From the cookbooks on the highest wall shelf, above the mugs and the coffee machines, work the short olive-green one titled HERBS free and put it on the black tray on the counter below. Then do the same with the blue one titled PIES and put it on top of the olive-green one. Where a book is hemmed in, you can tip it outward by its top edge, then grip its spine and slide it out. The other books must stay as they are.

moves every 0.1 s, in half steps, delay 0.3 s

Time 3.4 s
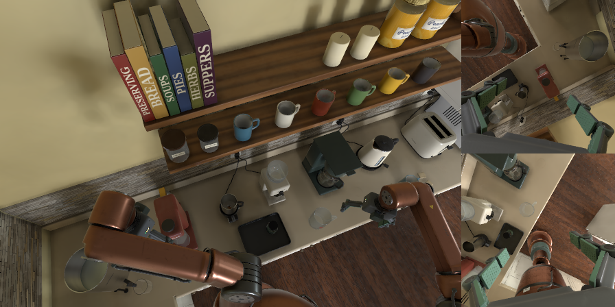C562 R624763316500600500591500459138e650713235 L430705287500600500409500542138e501682256

hold
R500496500 L500496500
R500488500e511506509 L500488498e500488500
R500474500e519504514 L500474498e500474500
R500458498e524496518 L500458498e502458498
R502444498e520484518 L500444498e498448500
R500432498e514476517 L500432500e494442499
R500430500e508468517 L500432500e494440497
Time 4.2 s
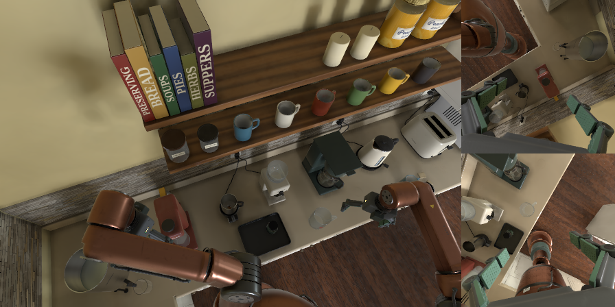C562 R624762316500600500591500459138e651714236 L430704287500600500409500542138e500681256

R498432500e507464515 L498432500e493438491
R500438500e505462512 L498438500e497440494
R500444500e507460509 L500442500e500442500
R500444498e505460509 L502444498e502444504
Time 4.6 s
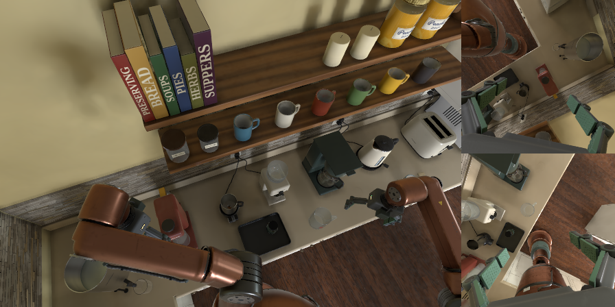C562 R624751316500600500591500459138e654711238 L430694287500600500409500542138e500672256

R500444500e505458509 L502444500e502444500
R500442500e503458508 L500442500e498442496
R500442500e503458508 L500442500e497442494
R500442498e503458508 L498442498e498442496
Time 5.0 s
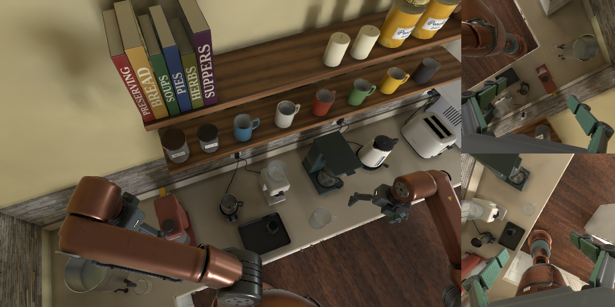C562 R624742316500600500591500458138e655704240 L430684287500600500409500542138e499663256

R500444498e505458509 L500444498e502444502
R500444500e505458509 L500444498e504444504
R500444500e503456508 L502444500e504444504
R500444500e503458508 L500442500e502442502
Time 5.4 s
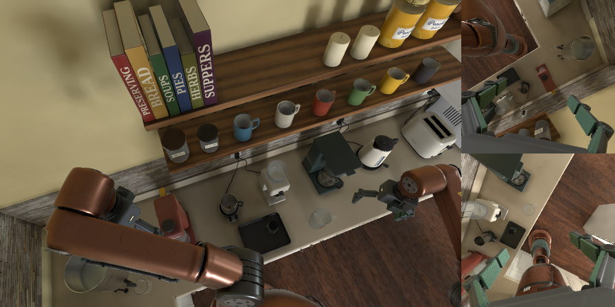C562 R624733316500600500591500458138e656698241 L430675287500600500409500542138e499654255

R500446500e505460509 L500444500e502442502
R500452498e507464509 L498452498e506442501
R500464498e507476509 L500466498e508454499
Re505490509 L500480500
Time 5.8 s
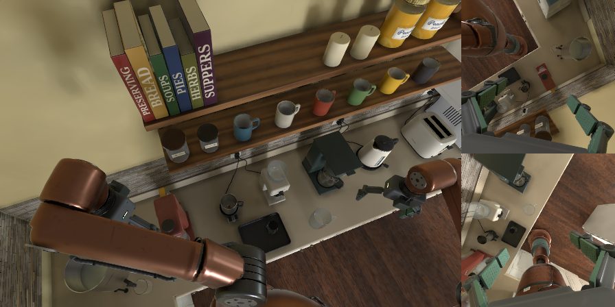C562 R624724316500600500591500458138e656691243 L430666287500600500409500542138e499645256

hold
hold
hold
hold
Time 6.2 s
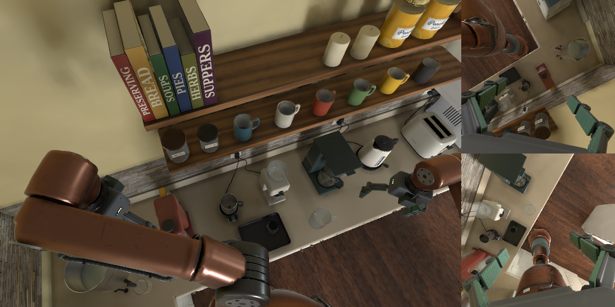C562 R624718316500600500591500459138e657687244 L430660287500600500409500542138e500637256

hold
hold
L504496502502502502500
L507492511504504504470
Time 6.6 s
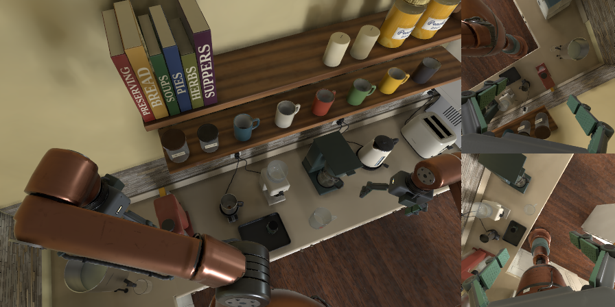C562 R624717316500600500591500458138e657687244 L430660288500600500409500542138e500637256

L512484523509506509500
L517478536515510513500
L526470549520514518500
L533462559524518522500e546502482
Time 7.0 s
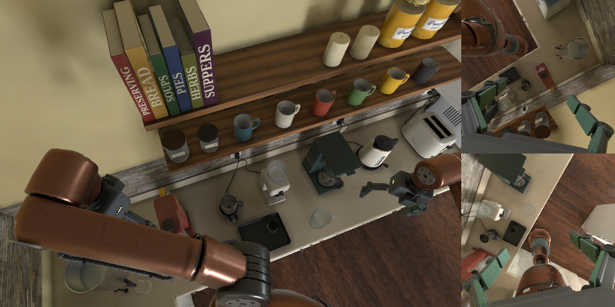C562 R624717316500600500591500458138e657687244 L430659288499600500409499542138e501637256

L540456568526520524500
L544452572528520527500
L547450577530522527500
L551446577531522529500e561512475
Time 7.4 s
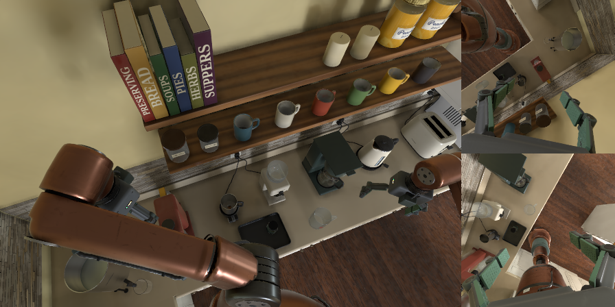C562 R624717316500600500591500458138e657687244 L432656294493599508412490547111e506638255

L555446577531524529500e564516482
L559446574531522529500e569522496
L562446570531522529500e570528500
L566446570531522529500e574534509
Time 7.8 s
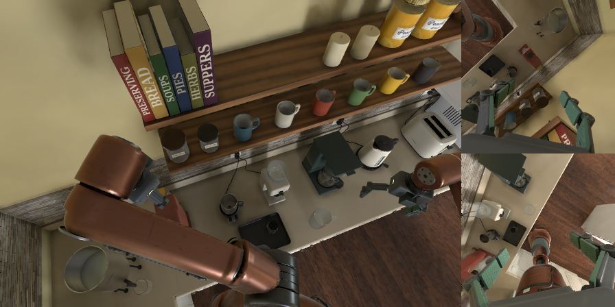C562 R624717316500600500591500458138e657687244 L439649305480595524421470553108e515639252

L566448566532522527500e573536511
L563454560530522527500
L557460553528520525500
L554464549528520525500e563534496
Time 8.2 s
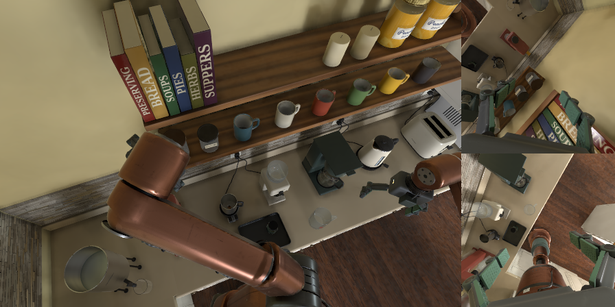C562 R624717316500600500591500458138e657687244 L448640317470586542434449555108e525643251

L548466549528520525500e560538504
L544468550530522527500e556538501
L541466552528522527500
L541464554528522525500
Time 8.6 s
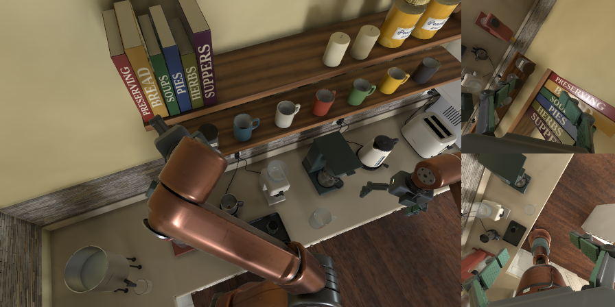C562 R624717316500600500591500458138e657687244 L458633327464573558449432553108e536648252

L543458554528522525500
L545454552528522523500
L546452548526520520500
L544454542522516518500
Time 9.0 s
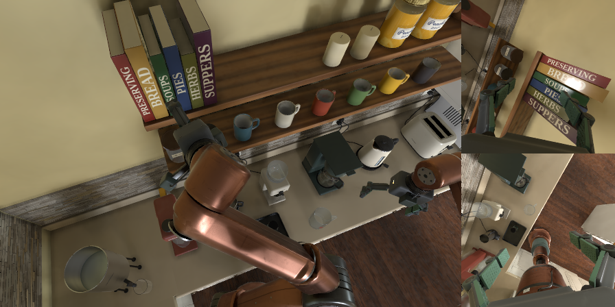C562 R624717316500600500591500458138e657687244 L466627336463556574468417546108e544654252

L537464532517512514500
L526474522511508511500
L515486511
L506492505504504502500
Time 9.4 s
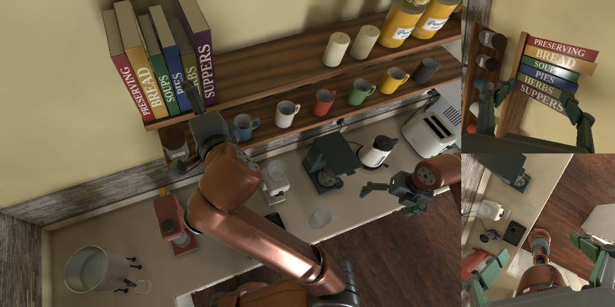C562 R624717316500600500591500458138e657687244 L473620344466540585482409536108e548657251

L500498500502502500500
hold
hold
L500500500
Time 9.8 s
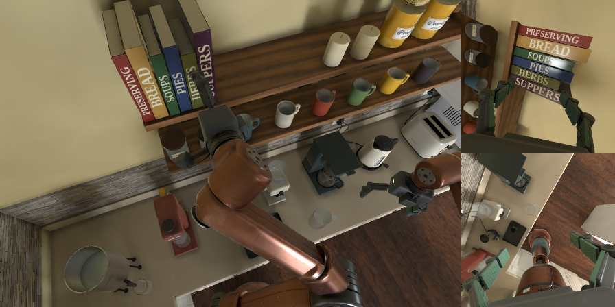C562 R624717316500600500591500458138e657687244 L477617347467535588488406532108e549658251

L497498510498500500500
L493496528496500498500
L485494549490500497500
L481492571488500495500e445472551
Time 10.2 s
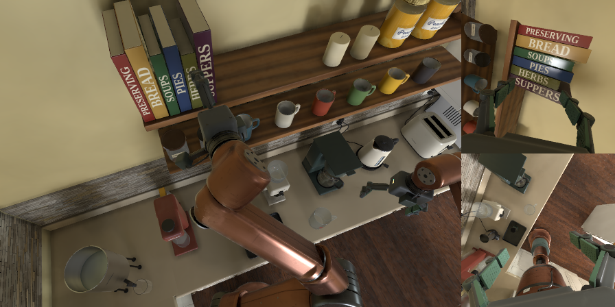C562 R624717316500600500591500458138e657687244 L477617347468534588488406532108e549658251

L477492580486500497500e434470558
L475494580488500497500e435474556
L475496572490500497500e439480553
L476498568494500497500
